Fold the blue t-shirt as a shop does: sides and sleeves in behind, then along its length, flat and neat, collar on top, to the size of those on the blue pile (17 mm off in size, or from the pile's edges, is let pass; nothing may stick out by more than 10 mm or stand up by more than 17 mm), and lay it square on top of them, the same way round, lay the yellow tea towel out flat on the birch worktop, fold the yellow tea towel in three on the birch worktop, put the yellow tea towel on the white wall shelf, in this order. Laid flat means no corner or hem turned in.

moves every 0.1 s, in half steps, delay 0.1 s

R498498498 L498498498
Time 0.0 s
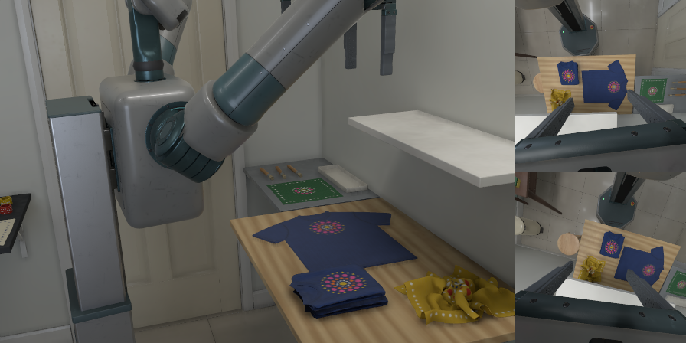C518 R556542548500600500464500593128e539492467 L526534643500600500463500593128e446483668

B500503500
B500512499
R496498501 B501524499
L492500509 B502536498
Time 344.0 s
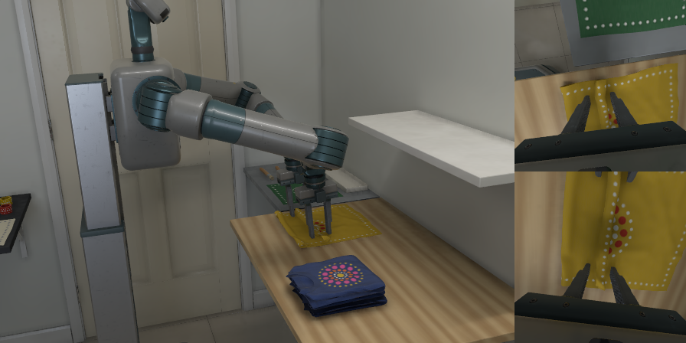C518 R542691663508600502596492525048e536593582 L530690711508600502597492525048e483591776

R512498502500500498500 L512498502
R515498505503500496500 L516498503501500496500
R519498506 L520498504
R521498506501500496500 L521498506501500496500
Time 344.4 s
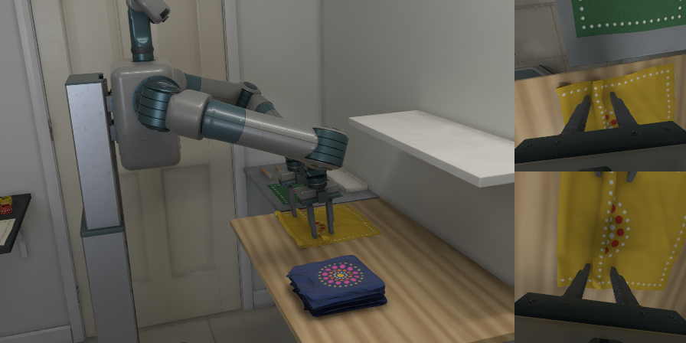C518 R545691664510599503596490525048e536593582 L532691711510599503596490525048e483591776

R523498506501500496500 L523496506501500496500
R525496507501500494500 L525496507501500494500
R527496507 L529496507501500494500
R529496507501500494500 L529496507503500494500
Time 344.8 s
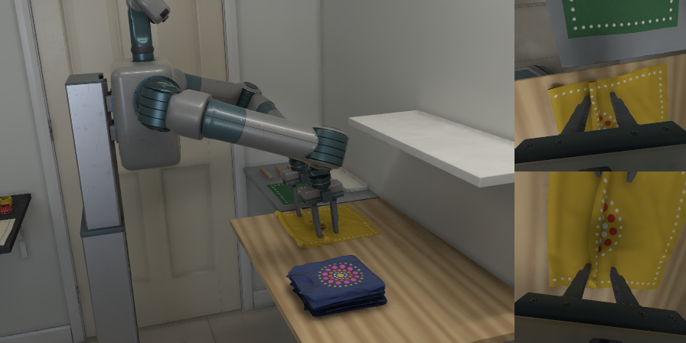C518 R549691665512599503596488525048e536593583 L536690712512599503596488525048e484591775

R533496508501500494500 L531496510503500494500e510494490
R533496508503500492500 L533496510503500492500e510494490
R535496510503500492500 L535498510501500492500e508496491
R535496509503500492500 L533498508501500492500
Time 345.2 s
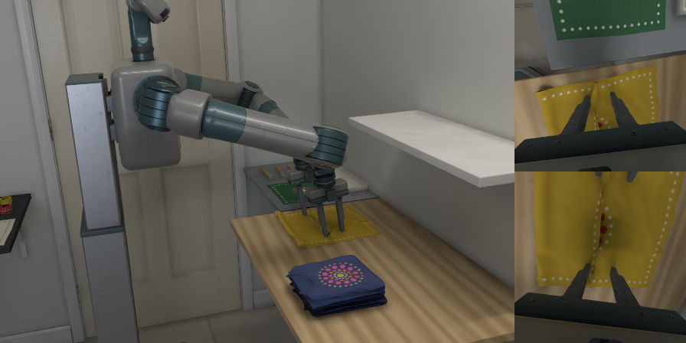C518 R555690666515599504596484525048e536593585 L542690714515599504596484524048e485590774

R533496508501500492500 L533496508501500492500
R531496508501502492500 L529494507501500492500
R527490507501500492500 L527488507501500492500
R523482506501500492500 L525482507501500492500
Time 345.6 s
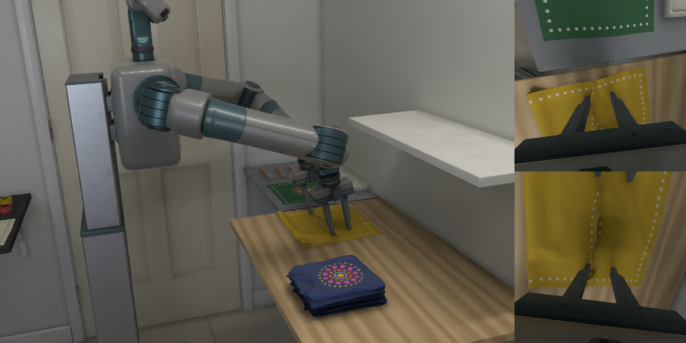C518 R560690668519598505595480524048e536593586 L547690715519598505595480524048e486590773

R519474506501500492500 L520476504503500492500
R514472503503500492500 L514472503503500492500
R508472501503500494500 L508472501
R504474499501500494500 L506472503501500494500
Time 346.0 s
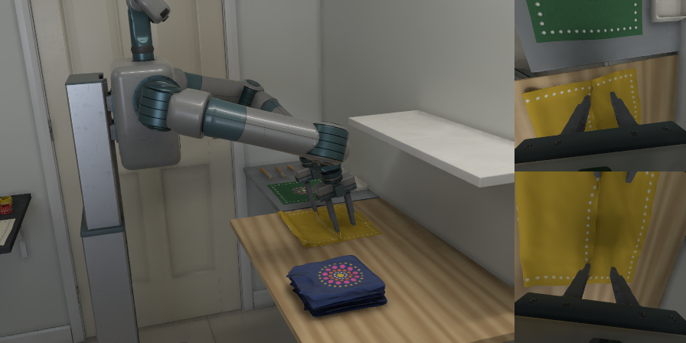C518 R564686669523597506594476524048e537591586 L551686716523597506594476524048e486589773

R502474500 L504474501
R502476500501500496500 L502476500501500496500
R502478500 L500480500
R500482500501500496500 L498482500501500496500
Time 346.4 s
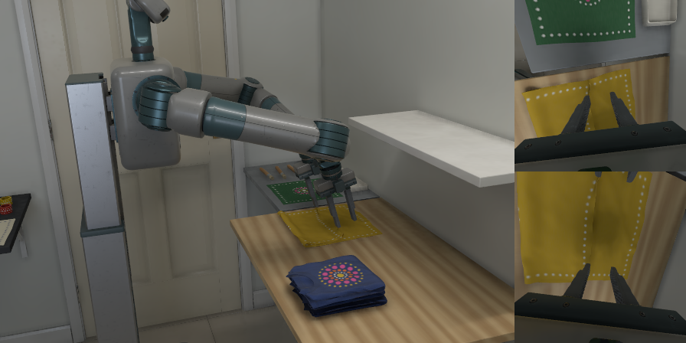C518 R565682669526596507593473524048e537589585 L552682716526596507593473524048e486587775

hold
hold
hold
hold
